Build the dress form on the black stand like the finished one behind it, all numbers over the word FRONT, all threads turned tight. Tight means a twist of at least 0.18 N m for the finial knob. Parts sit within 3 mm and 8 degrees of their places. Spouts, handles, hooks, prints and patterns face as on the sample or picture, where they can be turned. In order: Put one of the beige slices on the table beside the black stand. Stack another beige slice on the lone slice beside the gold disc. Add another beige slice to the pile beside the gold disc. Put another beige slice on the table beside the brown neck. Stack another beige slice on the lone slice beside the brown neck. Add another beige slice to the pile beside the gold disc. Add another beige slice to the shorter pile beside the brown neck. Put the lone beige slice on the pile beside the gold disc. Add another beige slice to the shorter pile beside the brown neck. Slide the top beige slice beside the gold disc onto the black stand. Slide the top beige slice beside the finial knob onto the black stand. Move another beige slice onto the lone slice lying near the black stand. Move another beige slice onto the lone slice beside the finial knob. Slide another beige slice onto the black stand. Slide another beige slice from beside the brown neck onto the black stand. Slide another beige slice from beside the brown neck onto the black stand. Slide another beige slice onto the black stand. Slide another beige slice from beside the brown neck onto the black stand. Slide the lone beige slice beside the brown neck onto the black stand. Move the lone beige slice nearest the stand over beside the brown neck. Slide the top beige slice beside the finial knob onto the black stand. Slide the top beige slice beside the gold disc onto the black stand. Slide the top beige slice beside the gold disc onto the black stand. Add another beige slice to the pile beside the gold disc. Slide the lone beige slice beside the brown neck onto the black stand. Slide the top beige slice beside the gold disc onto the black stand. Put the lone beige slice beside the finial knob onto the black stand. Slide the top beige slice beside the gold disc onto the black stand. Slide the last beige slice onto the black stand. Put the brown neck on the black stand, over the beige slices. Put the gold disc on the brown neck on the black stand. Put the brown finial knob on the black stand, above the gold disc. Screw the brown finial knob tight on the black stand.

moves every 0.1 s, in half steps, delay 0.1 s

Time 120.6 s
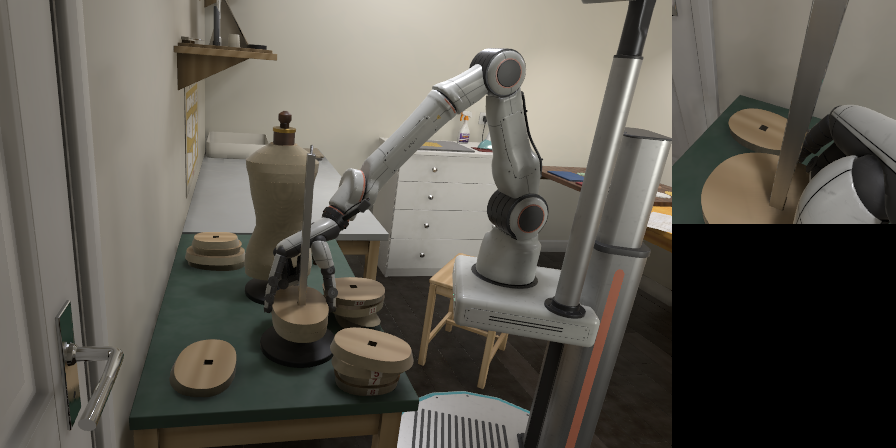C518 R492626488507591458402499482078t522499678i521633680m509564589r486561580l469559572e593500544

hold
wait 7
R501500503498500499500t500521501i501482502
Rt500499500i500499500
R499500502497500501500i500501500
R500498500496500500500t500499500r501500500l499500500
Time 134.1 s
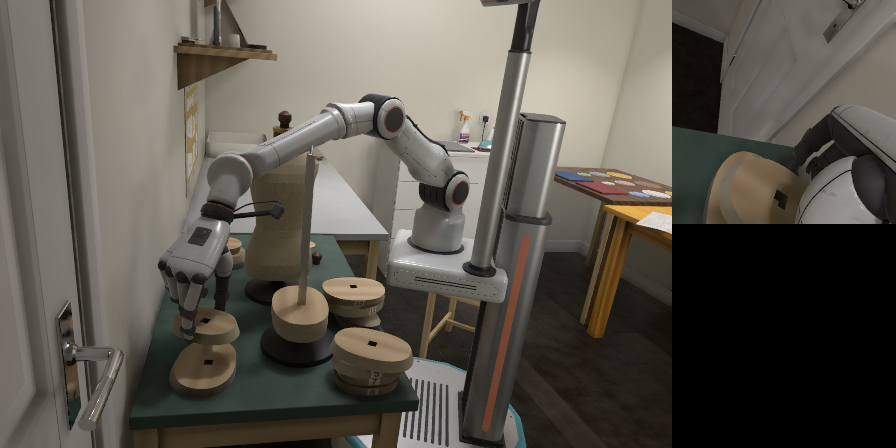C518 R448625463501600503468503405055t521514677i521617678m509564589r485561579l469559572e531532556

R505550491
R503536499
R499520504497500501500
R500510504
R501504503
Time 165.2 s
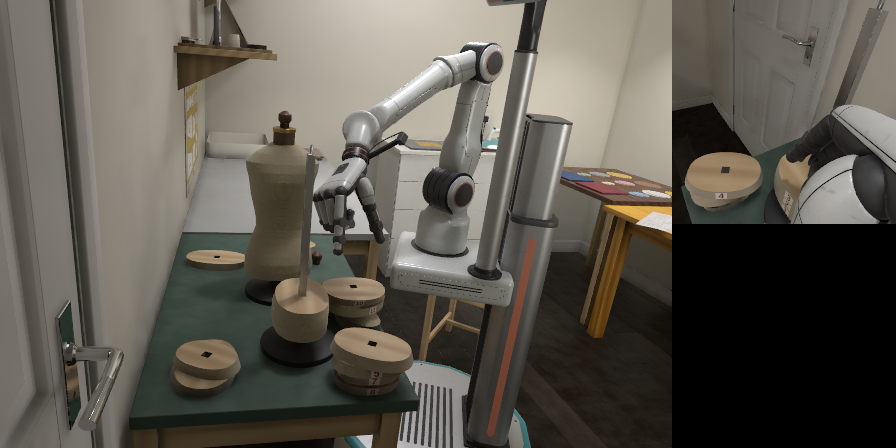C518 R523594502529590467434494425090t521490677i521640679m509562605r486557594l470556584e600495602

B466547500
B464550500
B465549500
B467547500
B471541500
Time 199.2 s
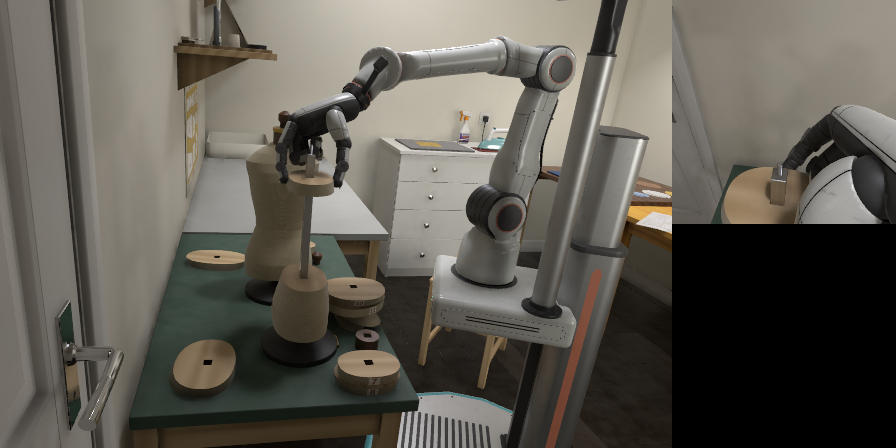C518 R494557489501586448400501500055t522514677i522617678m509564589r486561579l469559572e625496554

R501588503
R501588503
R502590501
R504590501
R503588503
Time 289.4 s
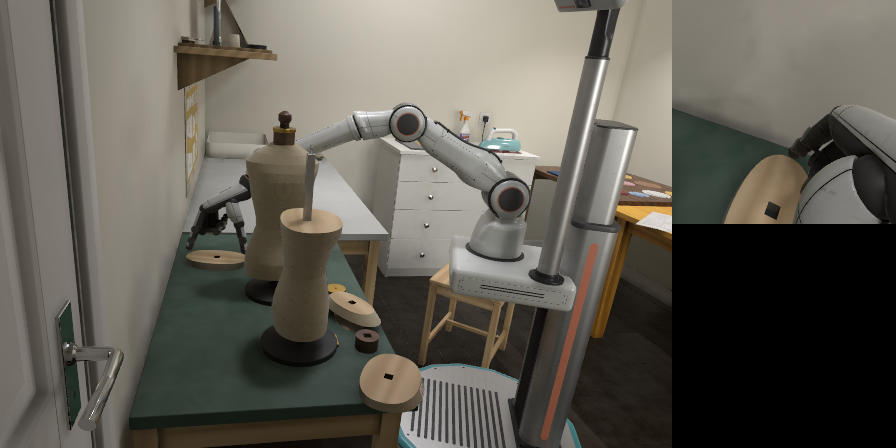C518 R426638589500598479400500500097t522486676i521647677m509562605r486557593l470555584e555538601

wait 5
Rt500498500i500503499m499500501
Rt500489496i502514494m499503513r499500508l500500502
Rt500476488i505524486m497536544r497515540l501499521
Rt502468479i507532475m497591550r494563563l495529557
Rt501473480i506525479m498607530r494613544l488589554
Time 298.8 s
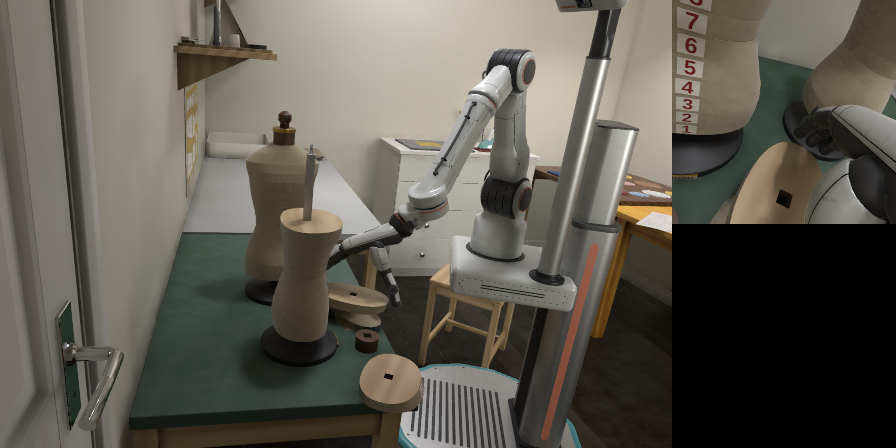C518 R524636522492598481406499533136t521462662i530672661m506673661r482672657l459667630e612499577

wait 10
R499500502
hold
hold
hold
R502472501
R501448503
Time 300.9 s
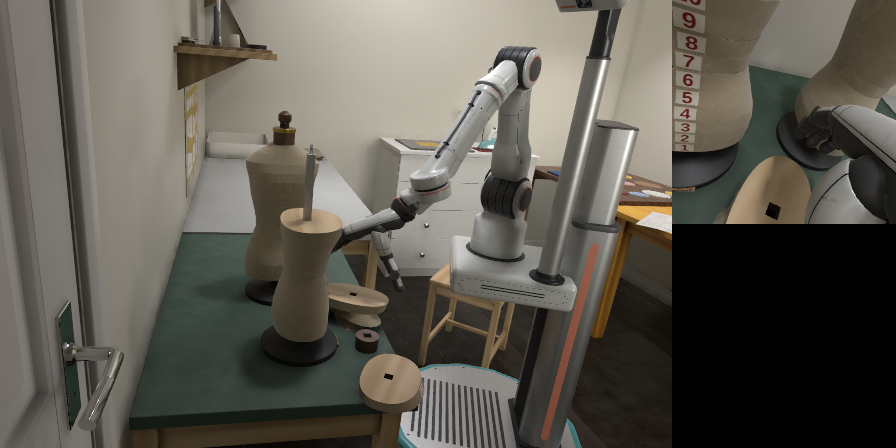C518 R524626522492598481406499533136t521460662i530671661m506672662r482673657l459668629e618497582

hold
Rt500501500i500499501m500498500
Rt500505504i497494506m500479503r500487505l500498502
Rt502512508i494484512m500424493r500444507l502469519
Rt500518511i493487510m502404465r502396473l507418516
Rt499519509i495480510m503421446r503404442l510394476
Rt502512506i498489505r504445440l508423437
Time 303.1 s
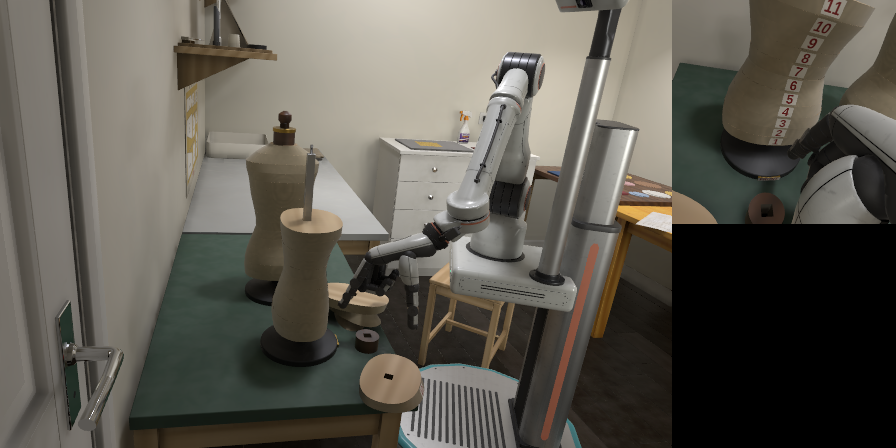C518 R535629488484595473406493533095t522487676i522645677m509562605r486557594l469555585e615501565

R524522402488498508500
R524524402490498509500
R519528420492498505500
R514532445492498504500
R507532471
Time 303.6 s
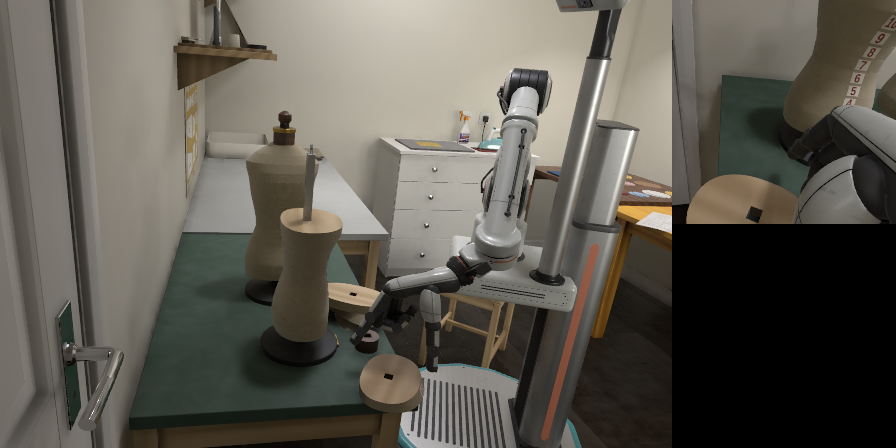C518 R541636462478591466406489533095t522487676i522645677m509562605r486557594l469555585e614511548

R504528489497498501500
R500516500
hold
hold
hold
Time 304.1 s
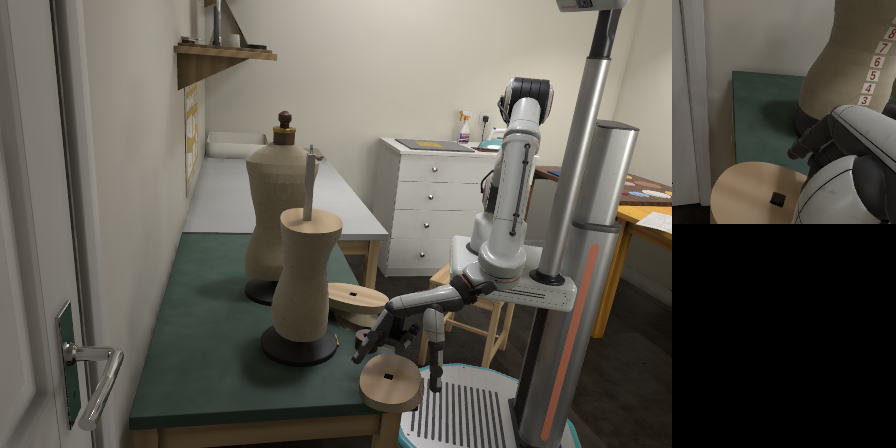C518 R542642457477590464406489532095t522487676i522645677m509562605r486557594l469555585e613515542

R499512502t500503501i500499500
R497524501t500506502i500497501r500500499
R497528501t500510503i500494502m500500497r500500497l501501498
R500520500t500503501i500501500m500501500r500500499l501500500
R501514503t499498499i499503499m500500501
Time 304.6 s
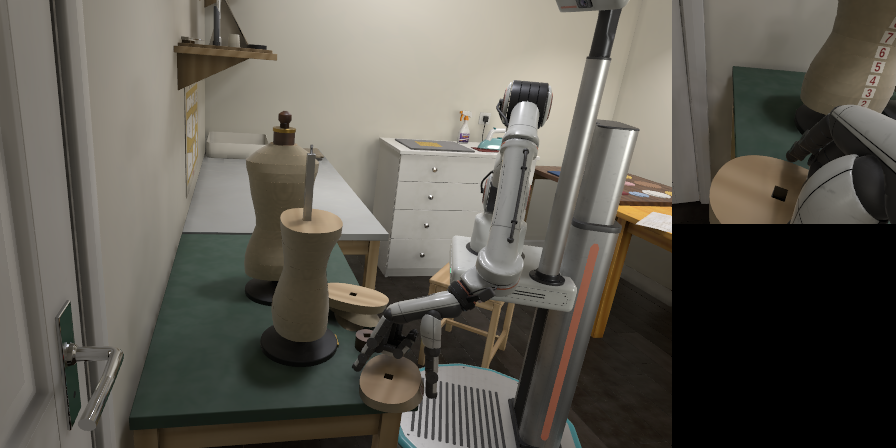C518 R542645457477590464406489532090t522490677i522641679m509562605r486557594l469555585e612517540

R501510503t499495499r500500501
Ri500501500
Rt500504501i500494501m500500498r500500499l500500499
Rt500512503i500487503m500499495r500500496l500500496
Rt500499500i500502500m500500501r500500501l500501500
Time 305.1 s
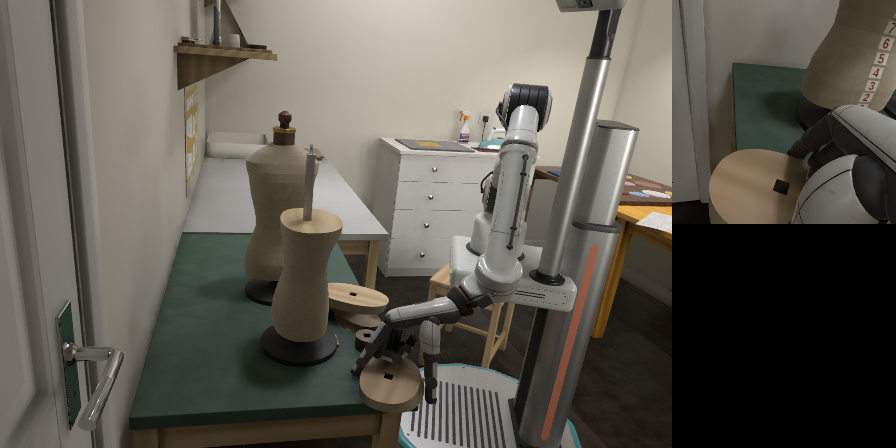C518 R542648457477590464406489532090t521490677i521641678m509562605r486557594l470555585e612518539

Ri500505499m500500502r500500502l500500501
Rt500497499i500506499
Rt500505501i500492502m500500499r500500499
Rt500516503i500480504m500500495r500500496l501501496
Rt500501500i500502500m500501500r500501500l501500500
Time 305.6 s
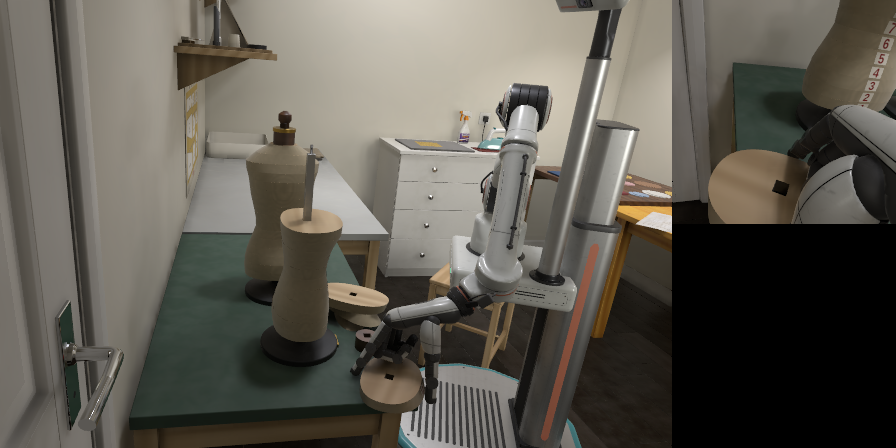C518 R542648457477590464406489532090t521491677i521642678m509562605r486557594l469555584e612518539

Rt500508502i500499501m500500501r500501500l501500500
Rt501520504i500491502m500500498r500501497l500500498
Rt501526504i501478504m500500495l501500496
Rt500523503i500477504r500500496l501501496
Rm500500496r500500496l501501497
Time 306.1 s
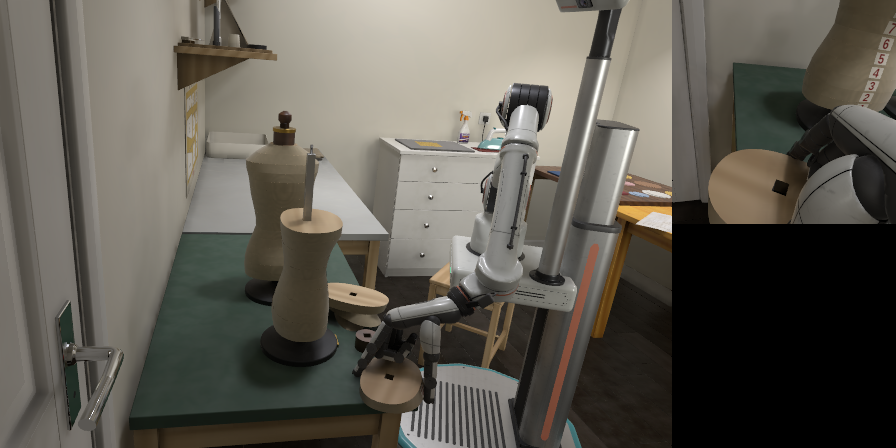C518 R542648457477590464406489532085t522494678i521639679m509562601r486558589l470556581e612518539

Ri500479503m500500496r499501496l501501497
Rt501525503m500500496r499501496l500501497
Ri501481503m500500496r500501496l500501497
R502502501t501526504m500500496r500501496l500501497
Ri500483503m500500496r500501496l500501497
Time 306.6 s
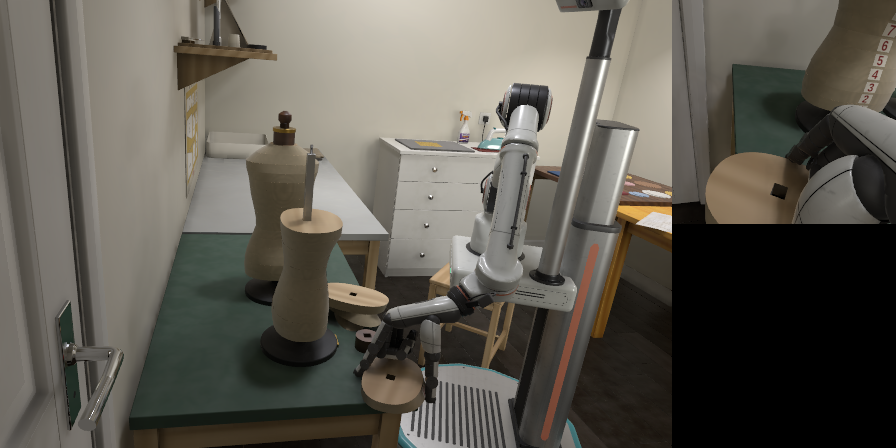C518 R542648458477590464406489532087t521490677i521636680m509562595r486558585l470557576e612518539

R502492501m500501496r499501497
R500474500499498497500t501528504r499502498l500501498
R493442502499496497500
R483410504501494498500
R476392506501492498500
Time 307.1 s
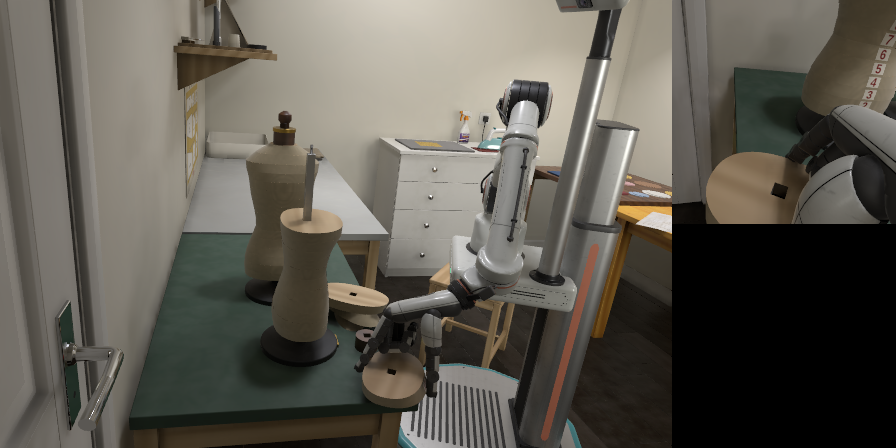C518 R541643457478590463406489531087t521491677i521636680m509563590r485560580l469559572e612515542

R471392508501490496500
R469392510501488496500
R469392510503488499500
R472390511502488501500
R477390511500488500500
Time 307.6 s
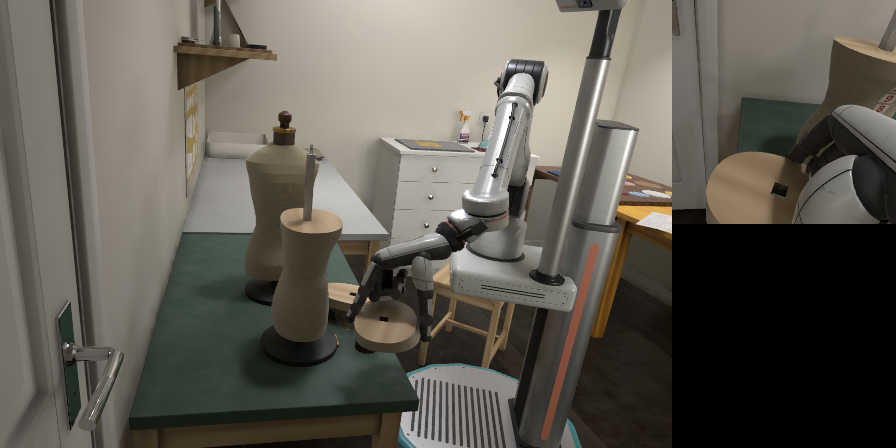C518 R534614459483591463403491522087t521491677i521636680m509563590r485561580l469559572e615504559

R480390514500488500500
R484392515501488503500
R482390519501490503500
R481392523499490502500
R477394528499488502500
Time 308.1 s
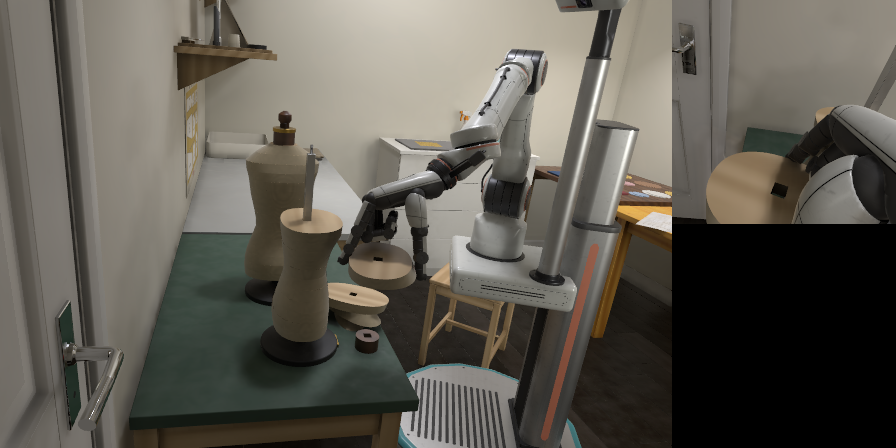C518 R529585462487592462401490511087t521491677i521636680m509563590r485561580l469559572e619498573

R475396531499488502500
R473398537499490502500
R474400541499490502500
R471400544499490502500
R468402546499490502500
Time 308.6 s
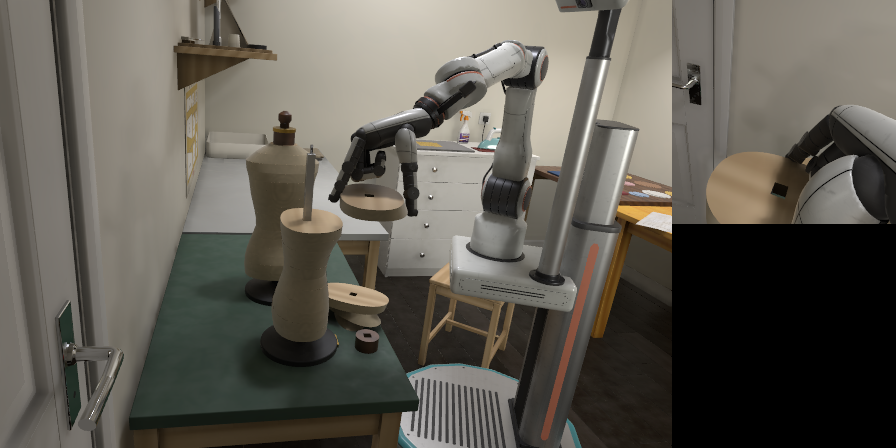C518 R522558471490591460401489501087t521491677i521636680m509563590r485561580l469559572e623496584

R464406546499490502500
R456410550499488502500
R442428553499488502500
R422452554497488501500
R421480545498490499500
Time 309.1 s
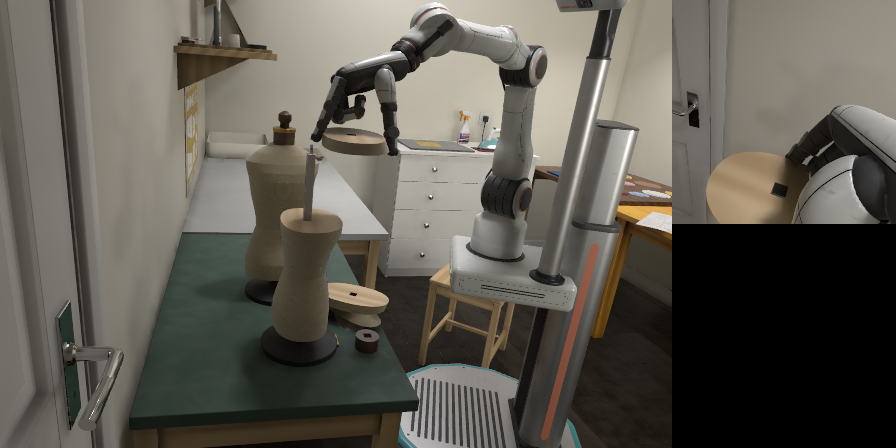C518 R511534483493591459401488490087t521491677i521636680m509563590r485561580l469559572e623495587

R435506536498492499500t501528504i500484503m500501499
R462522522
R486522510
R501516503
hold
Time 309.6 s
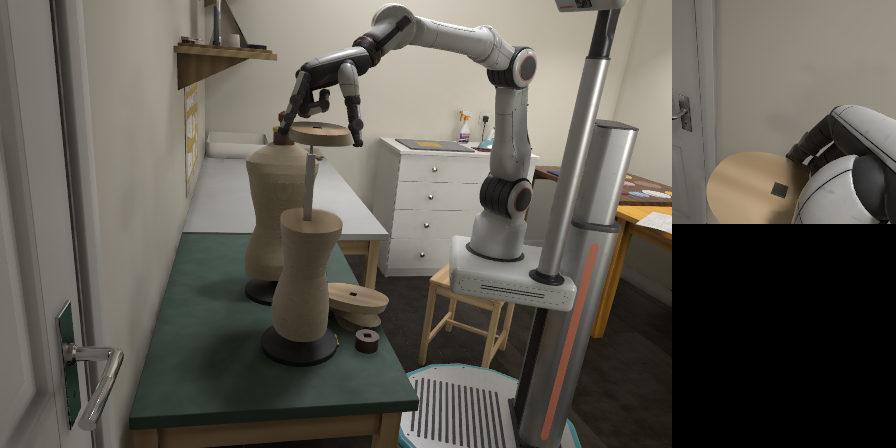C518 R496534490497590457402489484087t521492677i521637680m509564589r485561580l469559572e616497585

R501500503
hold
hold
R496498500500498500500
R489502500498498499500
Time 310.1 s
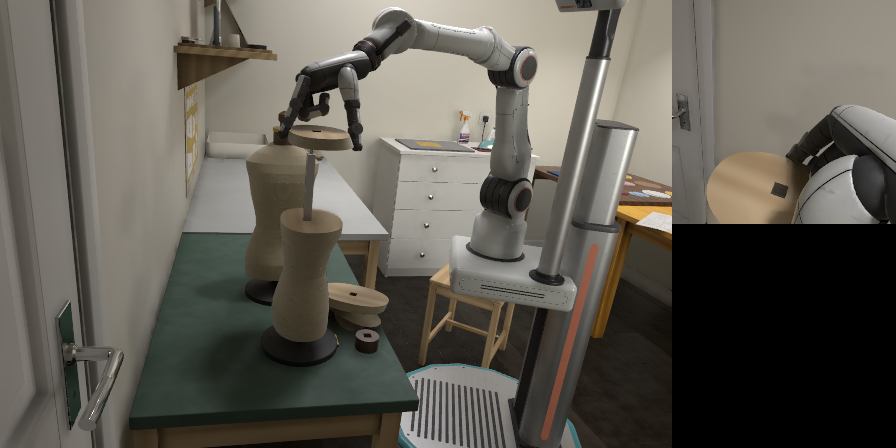C518 R496536490496590457402488485087t521492677i521637680m509564589r485561580l469559572e616496585

R489510500
R497518501
R502520501
R504518501
R503516503
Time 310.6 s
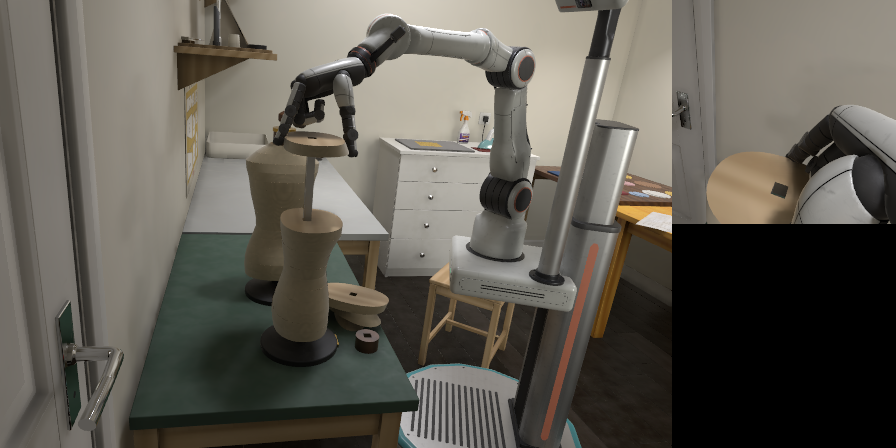C518 R494539490497590456402489484087t521492677i521637680m509564589r485561580l469559572e614497584

R501514503
R501522503
R501536503
R502558501
R503580503
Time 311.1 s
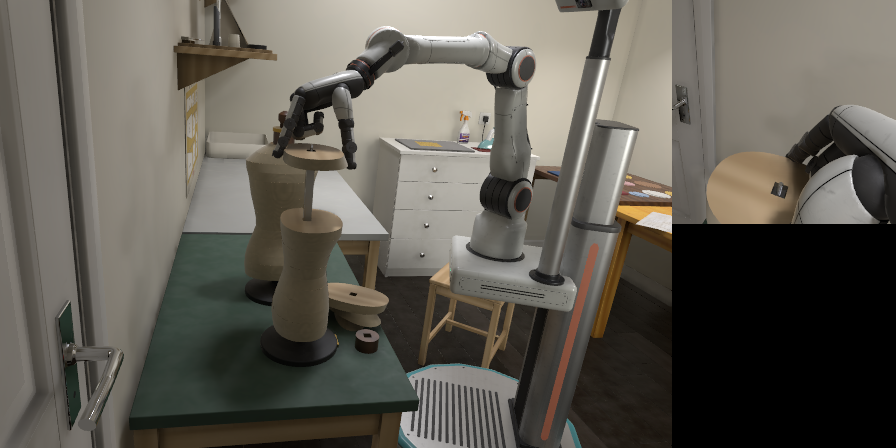C518 R494547490497590456402489484087t521492677i521637680m509564589r485561580l469559572e615497585

R503592503
R501588503
R501574503
R501556503
R503534503
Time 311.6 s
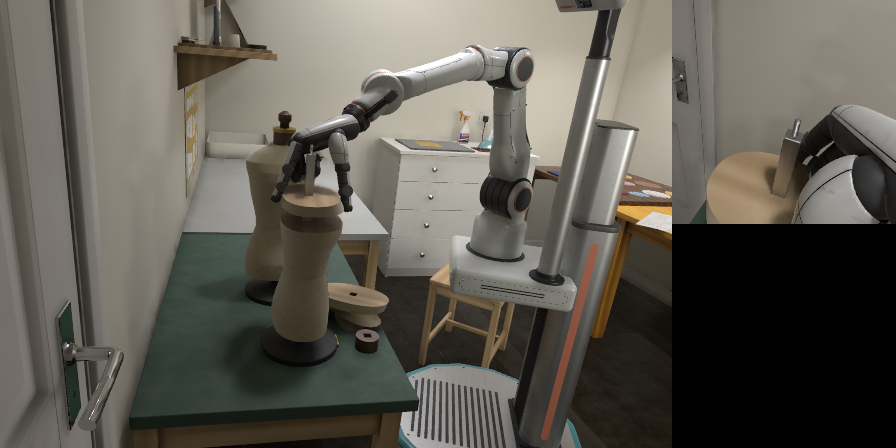C518 R494570490497590456402489484087t521492677i521637680m509564589r485561580l469559572e613497584

R503522503
R502510501
R502504501
hold
hold
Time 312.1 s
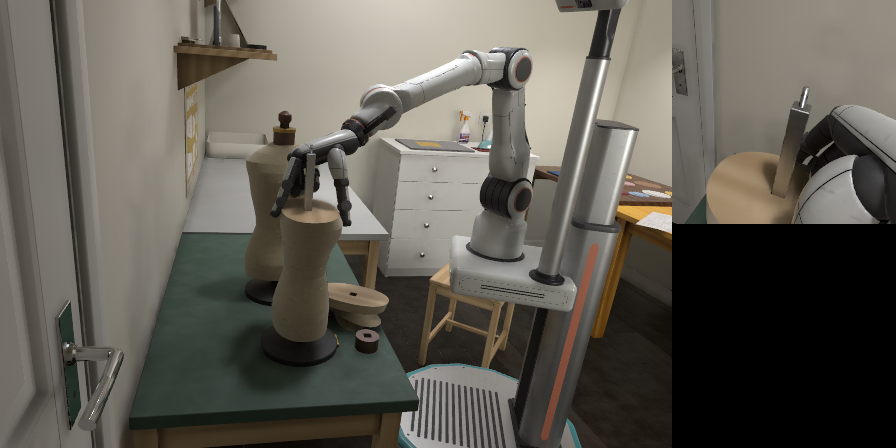C518 R495576490497590456402489484087t521492677i521636680m509564589r485561580l469559572e612498583

R501500503498498499500t501521503i500488502
Rt500507502i500496501
R500500504498500499500t500499500i500501500
R501498503496500499500
hold
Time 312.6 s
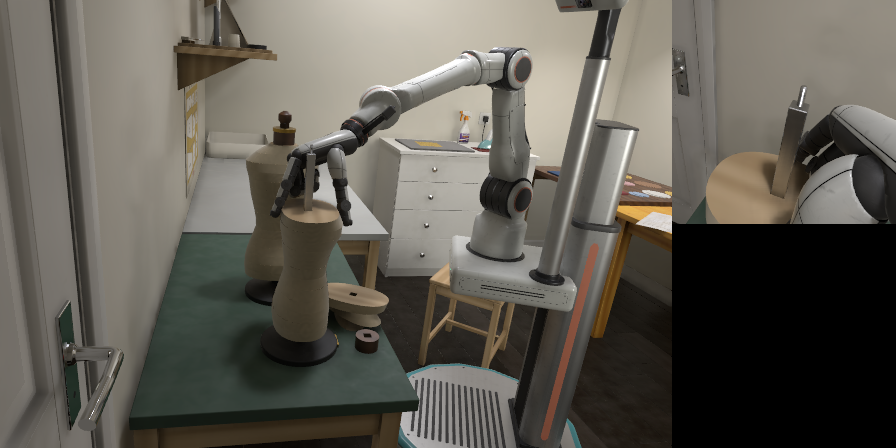C518 R494576490497589455402489483089t522490677i521637680m509564589r485561580l469559572e612498583

R501494503496500500500
R504476508
R506458517
R519450546502492501500i500501500m500499502r500499501l500499501
R537458573502484501500t500499500i500504499m500499508r501500505l500498505
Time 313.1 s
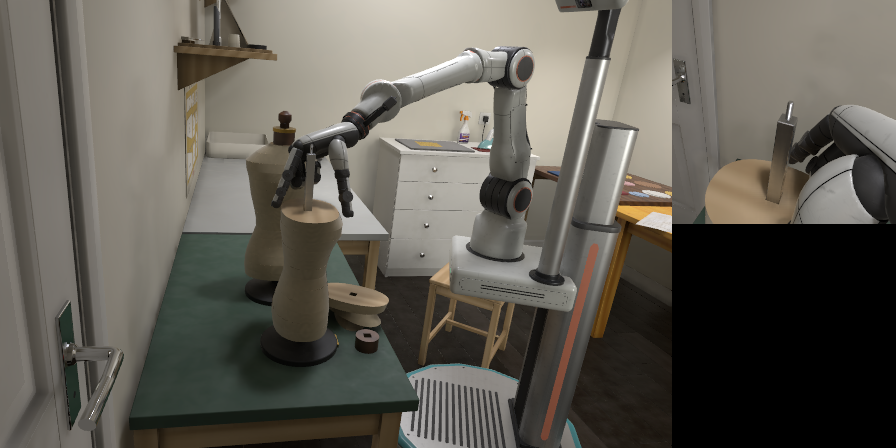C518 R495571491498588453402489483089t522490677i521638679m509564589r485561580l469559572e614497585

R550472589501480503500i500505499m500497511r501498505
R557492594503478503500t500499500i500505499m500498511r501497509l501498508
R561506593504478501500t500499500m500500508r499499506l501500505
R566516591504476501500m500501505r499500505l500501504
R569532577503472503500m500501503r499500503l500500502
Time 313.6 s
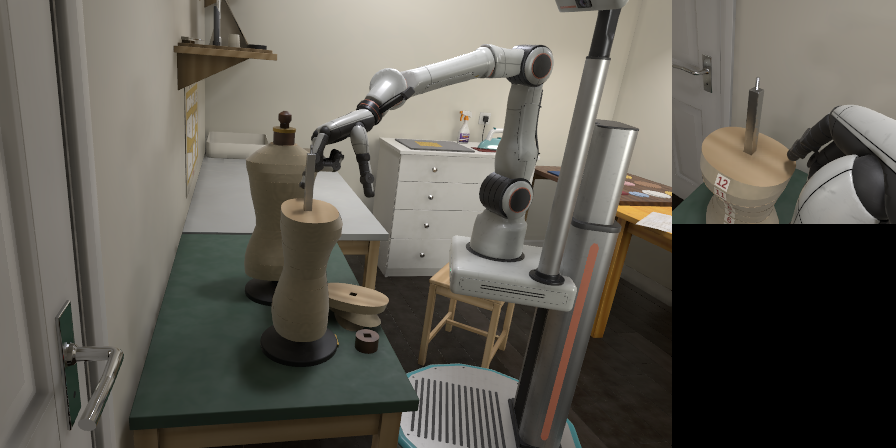C518 R508566514503589455407486467091t521489677i521643678m509561602r486557589l469557580e629494595

R569554560504468501500i500501500m500500502r500500503l500500502
R553578535503466499500
R536598513503464497500r500500502l501499501
R513612499504464495500l501499501
R500614496502464494500r500499501
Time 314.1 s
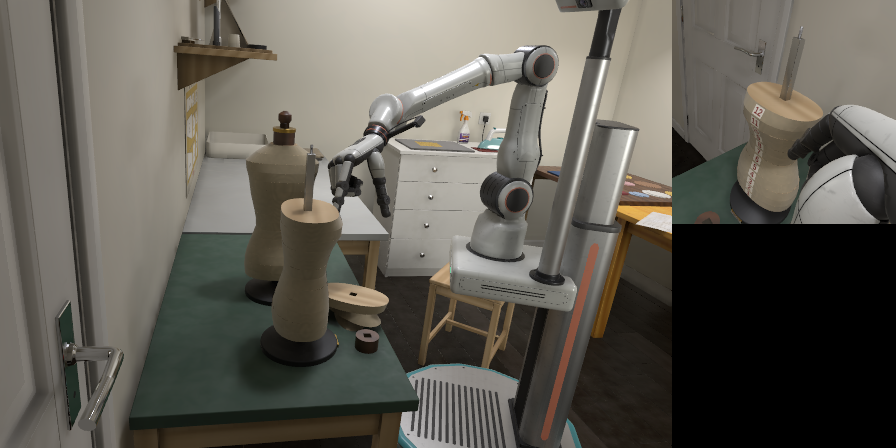C518 R524586527514590460422485439093t521489677i521644678m509562605r486558593l469556583e633494596

R494614493500466496500l501499501
R496612494499468497500
R498610495501470498500
R499608497501472498500
R499590497498480499500
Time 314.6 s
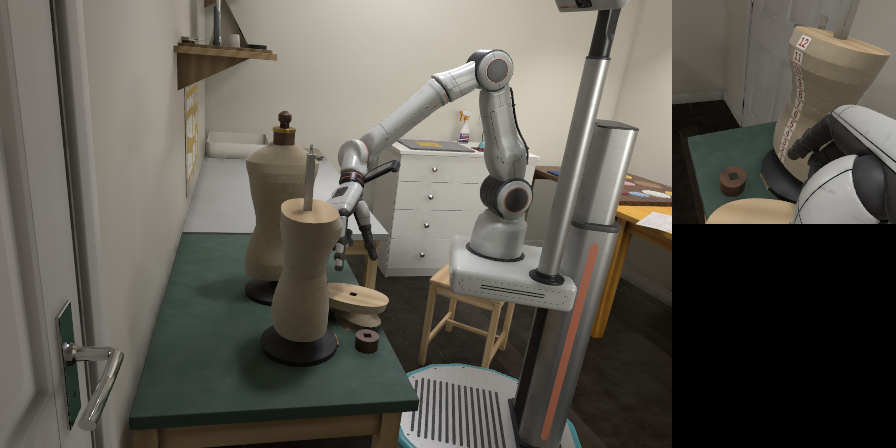C518 R523616525529590467444488418093t521489677i521644678m509562605r486557594l470555585e602500591

R498566499497488501500
R502542501
R504528501
R502512501
R502502501500500500500
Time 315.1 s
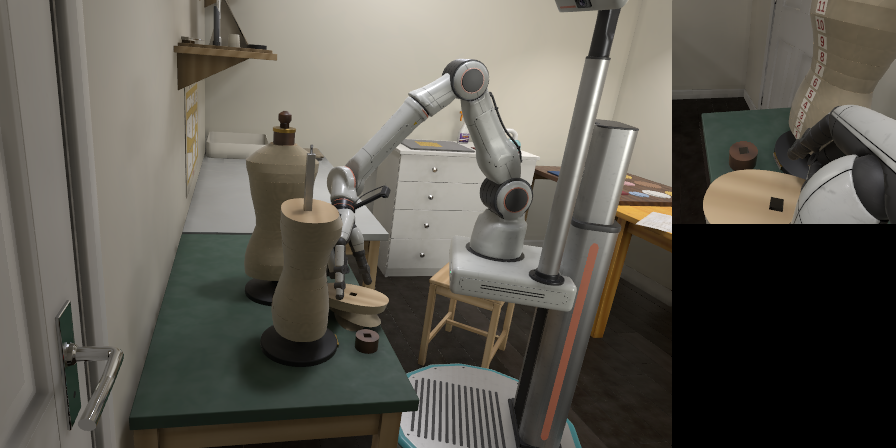C518 R523631525532590469451487414093t521489677i521644678m509562605r486557594l470555585e587507588

hold
hold
R501510503t500503500i500496500
R501522503t500505500i500494500
R502526501t500505500i500495500
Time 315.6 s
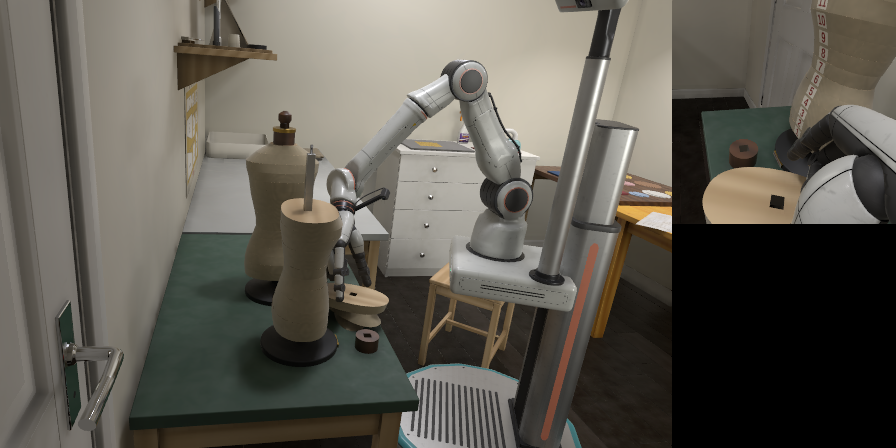C518 R523633525532590469452487413090t522491677i521641678m509562605r486557594l470555585e586507588

R502522501t500506501i500494501m500500499r500500499l500500499
R502516501t500501500i500500501m500500501r500501500l500500501
R501508503i500501500m500500501r500501500l500500501
Rr500500501l500500501
hold
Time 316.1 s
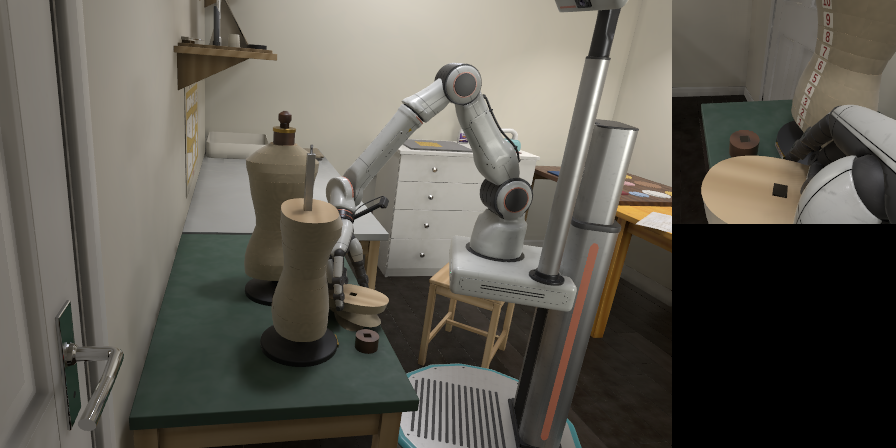C518 R523637524532590469452487413083t522495677i521638679m509562606r486557594l470555585e583510587

R504498501m500500499
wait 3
Rt500505500i500494500
Rt500511500i500489500
Rt500511500i500488500
Rt499500500i500499500
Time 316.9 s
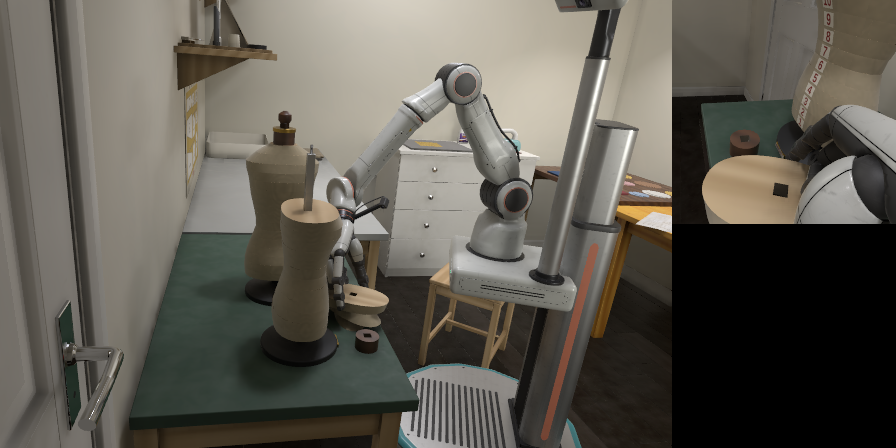C518 R523637524532590469452487413077t522499677i521633678m509562605r486557594l469555585e583510587

Rt500508501i501492501m500500498r500500498l501500498
Rt501518502i501483502m500499495r500500496l501501496
Rt501526501i501475501r500500496
Rm500500495r500500496l501501496
Rt501525500i501475500m500500495r500500496l501501496
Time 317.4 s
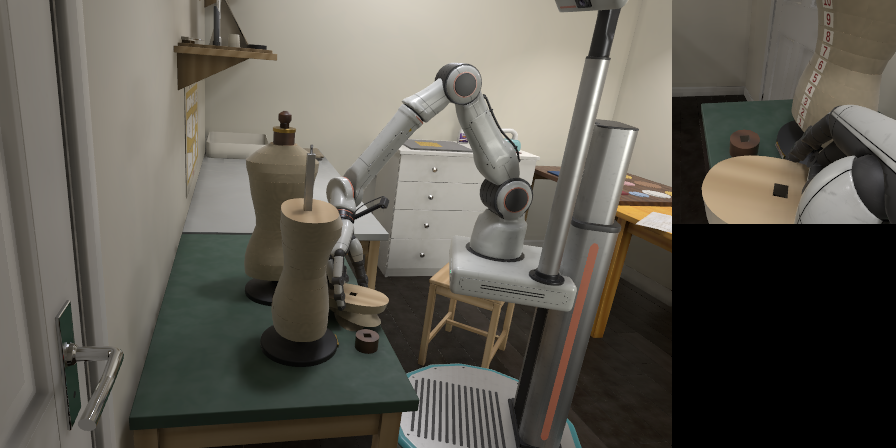C518 R523637524532590469452487413073t522501677i521631678m509561601r486557590l470556581e583510587

Rr500500496
Rm500500496r500501496l500501497
Rm500500496r500501496l500501497
hold
Rm500501496r499501496l500501497
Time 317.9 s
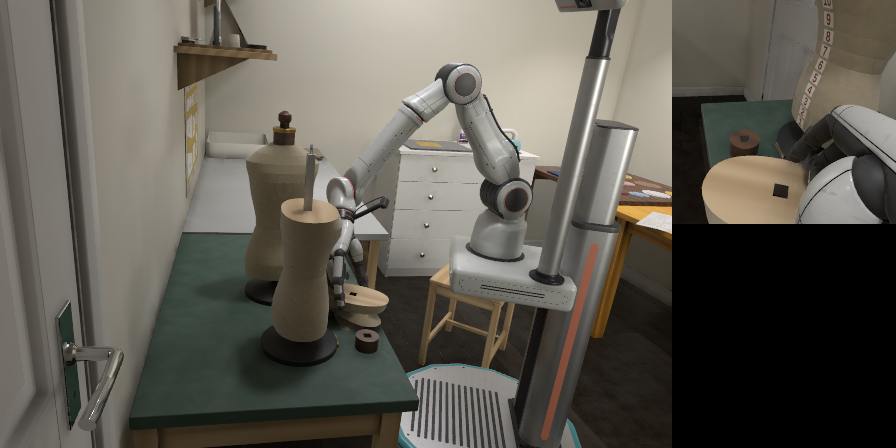C518 R523637524532590469452487413074t522501677i521630678m509561594r486558584l470558576e583510587

hold
R502488501
R502470501m500502498r500502498l500501498
R502440501502504501500
R504408501502510501500
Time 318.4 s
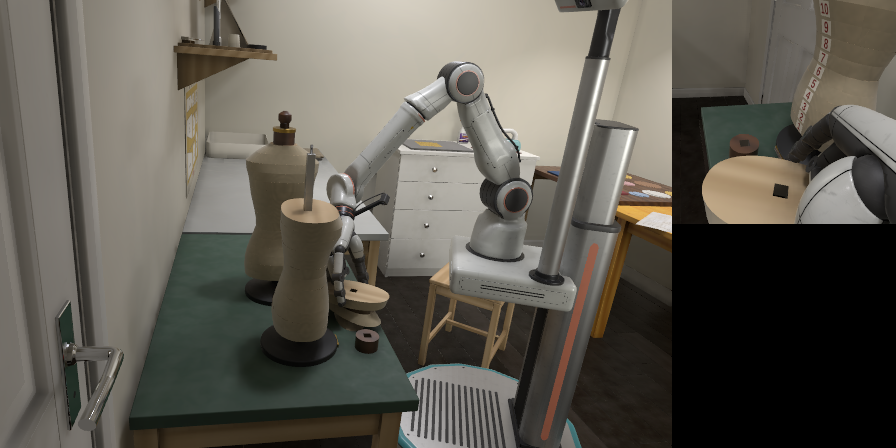C518 R523635524532590469451487414074t522501677i521630678m509563590r486559581l469559573e584509588

R507388498503516499500
R508384496505520498500
R508384496505524498500
R508386496503524499500
R510386497503524499500
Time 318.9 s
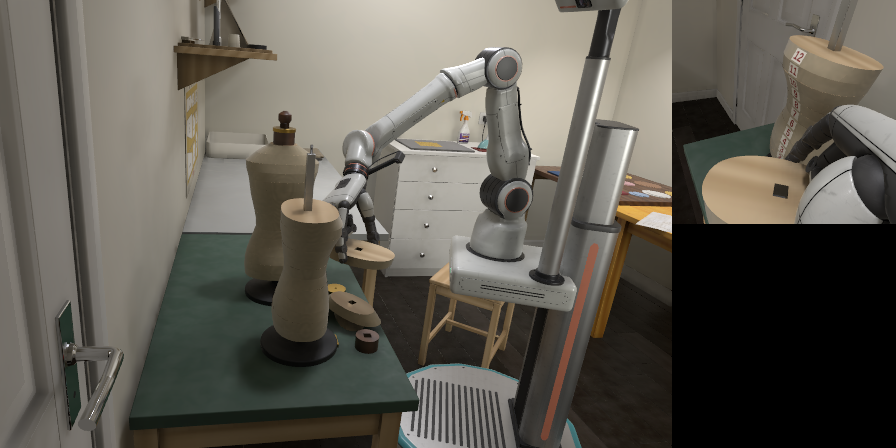C518 R524604523526591467436491424075t522501677i521630678m509564589r486560580l469560572e608498591

R510386497503524499500
R508386495500526500500
R504386491500526500500
R495390485500526500500
R483394477500528500500
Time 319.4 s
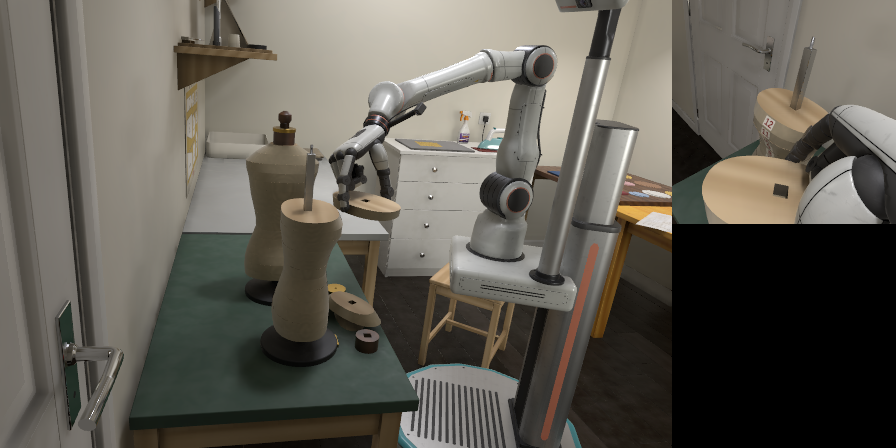C518 R525574521518591462419492442075t522501677i521630678m509564589r486560580l469560572e632494596

R475396469500528500500
R469398463499528502500
R466402460497528503500
R462406458497528503500
R458408452497530503500
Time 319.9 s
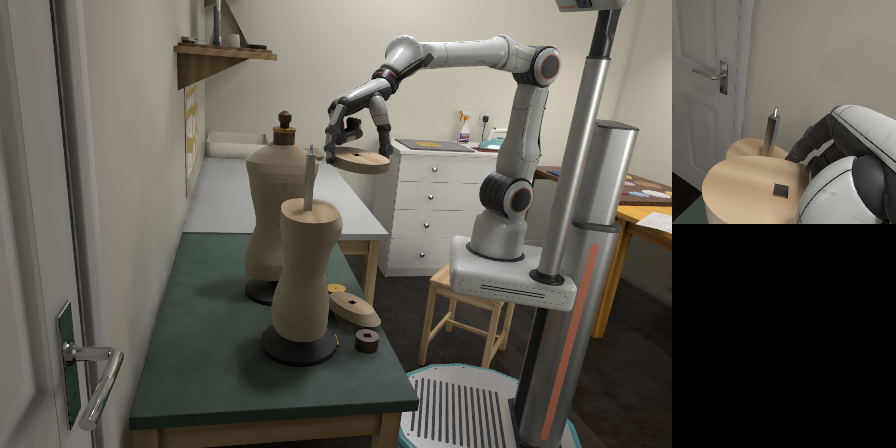C518 R516548511506591459407491465075t522501677i521630678m509564589r486560580l469560572e636495597

R452416446496532505500
R444436438496532505500
R436460431497532503500
R438488436497528503500
R452512450499520504500
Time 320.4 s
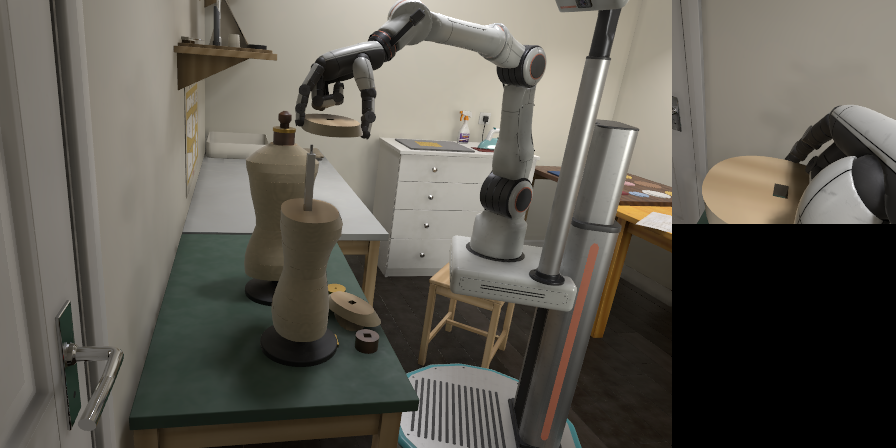C518 R500531495492590458401488493075t522501677i521630678m509564589r486560580l469560572e623495590

R472526472499512504500
R489528489
R499518502
R503508503
hold
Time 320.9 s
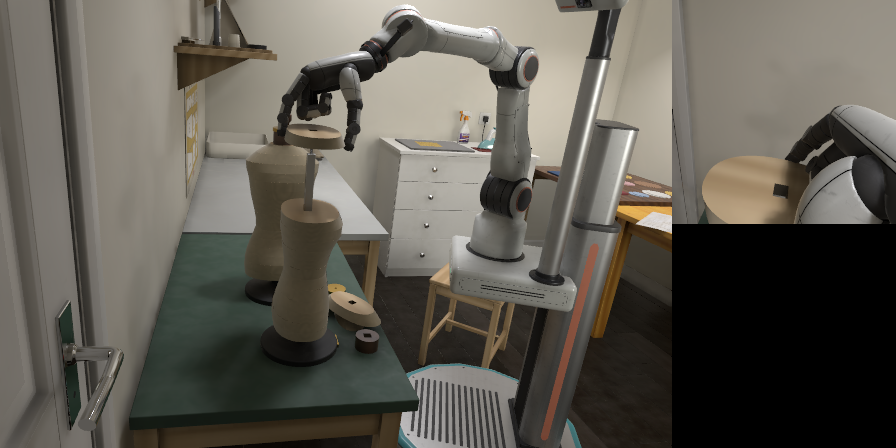C518 R495536489488590458401487500075t522501677i521630678m509564589r486560580l469560572e616497584

hold
Rt500526500r499501499
hold
R503504503499500504500
R503508503497500507500
R503510503496498509500
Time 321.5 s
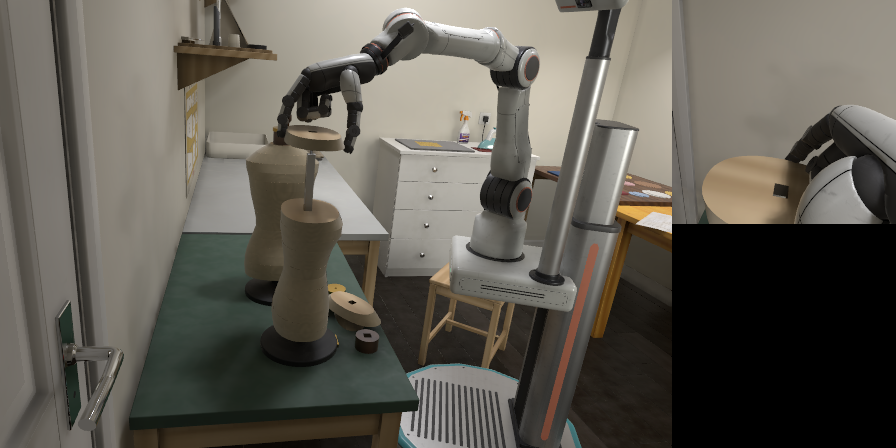C518 R495537489486589458401485500075t521501677i521630678m509564589r485561579l469560572e617496584

R503508503496498509500
R502510505498500510500
R503510503498500510500
R506508502497500507500
R506506502498500506500
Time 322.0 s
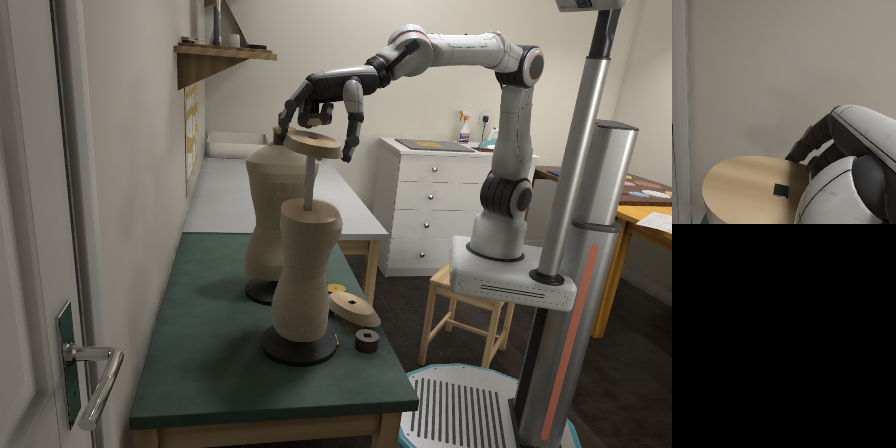C518 R494540489479587455403476500075t521501677i521630678m509564589r485561579l469560572e621496587

R503502503
R501498503
hold
hold
R499498502501500492500
R496500500507502477500
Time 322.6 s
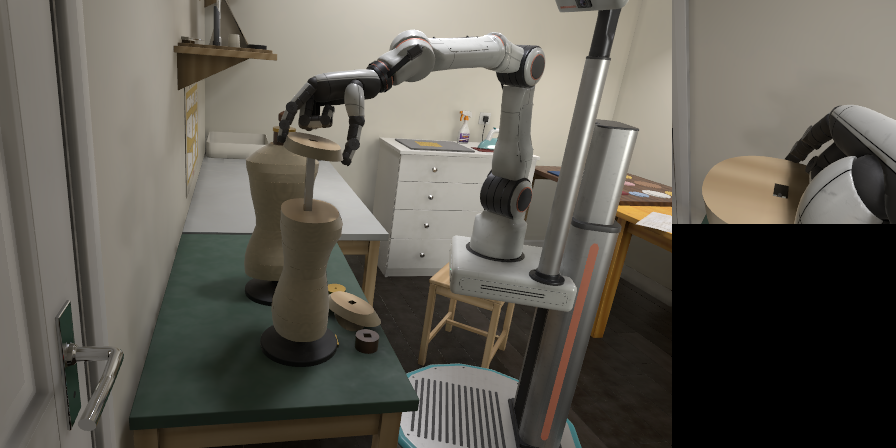C518 R495541489477586455403474500075t521501677i521630678m509564589r485561579l469560572e622495588

R496504500507502477500
R500510500
R503516503
R503522503
R501540503
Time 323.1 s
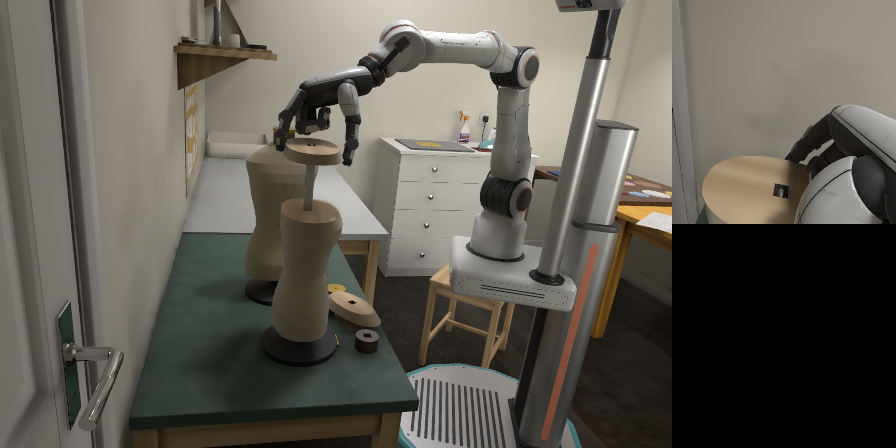C518 R495544489488590458401487500075t521501677i521630678m509564589r485561579l469560572e617496584

R502560501
R502574501
R503576503
R503568503
R501554503
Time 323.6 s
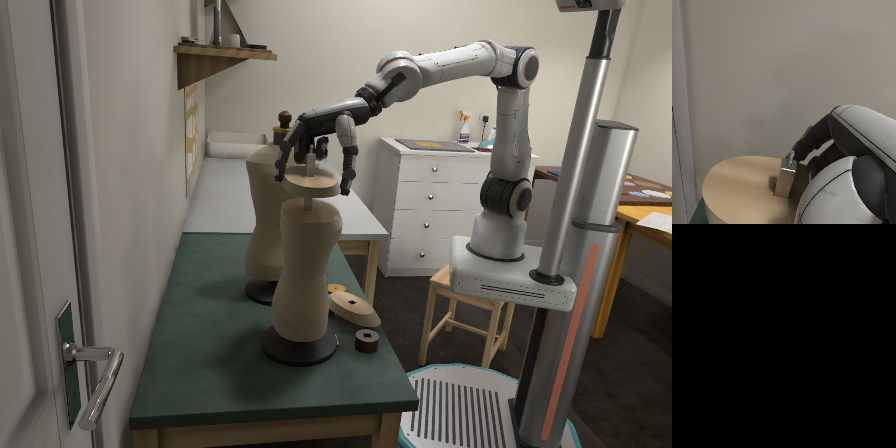C518 R495560489488590458401487500075t521501677i521630678m509564589r485561579l469560572e616497584

R501536503
R501520503
R503510503
R501504503
hold
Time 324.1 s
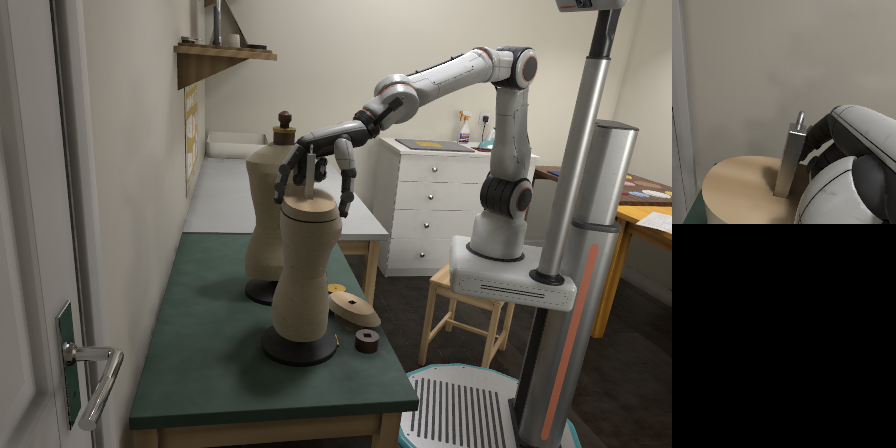C518 R495570489488590458401487500075t521501677i521630678m509564589r485561579l469560572e615497583

hold
R501498503500500500500
hold
hold
hold
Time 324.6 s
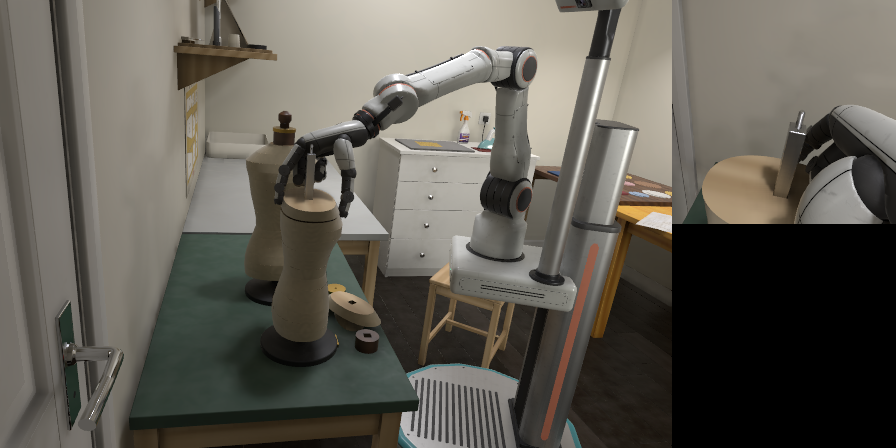C518 R495570489489590458401488500075t522501677i521630678m509564589r485561579l469560572e615497583

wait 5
R501500503t499516501i501484501
R500502500497500501500t500504500i500496500r501500500l499500500
R500502500496500500500t500499500i500501500
R501502503t500499500i500501500
R501498503497500501500t500499500i500502500
R500494504496500500500t500499500i500502500r499500500l501500500
